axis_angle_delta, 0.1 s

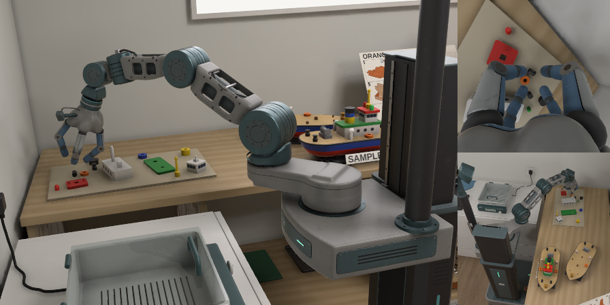R 652 -497 79, 37 -14 -92, -13 -99 10, 43, tips 0 -31 158, 31 0 157, 0 31 157, -31 0 157. Base. Camera 548 1013 557, -22 -92 -32, -97 25 -4

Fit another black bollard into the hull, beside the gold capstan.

position: 0.0 -0.2 -1.3; rotation: 0.71 -0.66 0.24 7.3; gripper: 4.2; index: 0.0 0.0 0.0; middle: 0.0 0.0 0.0; ring: 0.0 0.0 0.0
base: 0.0 0.0 0.0
